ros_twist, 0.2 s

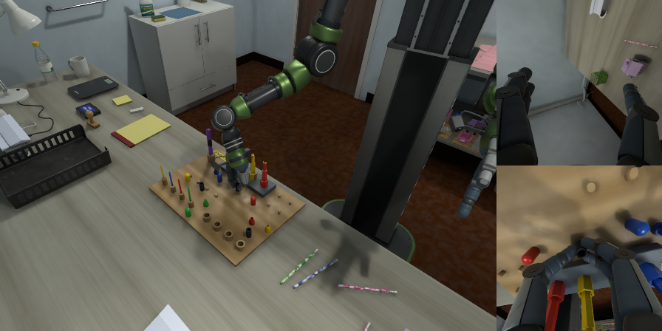R 461 -350 40, 0 0 -100, -31 -95 0, 5, tips 0 -11 145, 12 11 147, -12 11 146. L 546 222 406, 86 0 -51, -51 0 -86, 126, tips 0 75 145, 12 -74 147, -12 -74 147. Base. Camera 1047 142 775, -60 -46 -65, -60 80 -1

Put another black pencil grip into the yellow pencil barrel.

right_twist: {linear: {x: -0.001, y: 0.001, z: 0.038}, angular: {x: 0.00, y: 0.00, z: 0.00}}
right_gripper: {position: 0.000}
right_thumb: {thumb_x: 0.000, thumb_y: 0.000, thumb_z: 0.000}
right_index: {index_x: 0.000, index_y: 0.000, index_z: 0.000}
right_middle: {middle_x: 0.000, middle_y: 0.000, middle_z: 0.000}
left_twist: {linear: {x: 0.000, y: 0.000, z: 0.000}, angular: {x: 0.00, y: 0.00, z: 0.00}}
left_gripper: {position: 0.126}
left_thumb: {thumb_x: 0.000, thumb_y: 0.000, thumb_z: 0.000}
left_index: {index_x: 0.000, index_y: 0.000, index_z: 0.000}
left_middle: {middle_x: 0.000, middle_y: 0.000, middle_z: 0.000}
cmd_vel: {linear: {x: 0.000, y: 0.000}, angular: {z: 0.00}}
